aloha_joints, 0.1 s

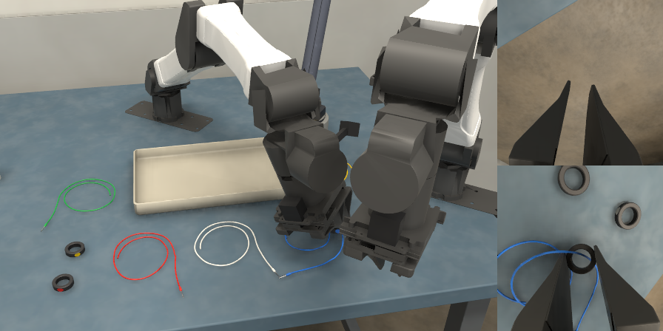R joints 56 59 41 69 72 61, 274 182 32, -16 32 -93, 8 95 31, 28. L joints 0 24 75 75 89 -1, 423 299 119, 11 -1 -99, 1 100 -1, 20. Camera 913 386 553, -73 -42 -54, -49 87 -1
[-0.003, 0.425, 1.304, 1.306, 1.556, -0.012, 0.27, 0.982, 1.035, 0.714, 1.205, 1.249, 1.062, 0.37]

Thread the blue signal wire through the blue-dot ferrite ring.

[-0.003, 0.425, 1.303, 1.306, 1.556, -0.012, 0.26, 0.982, 1.073, 0.661, 1.245, 1.252, 1.061, 0.24]
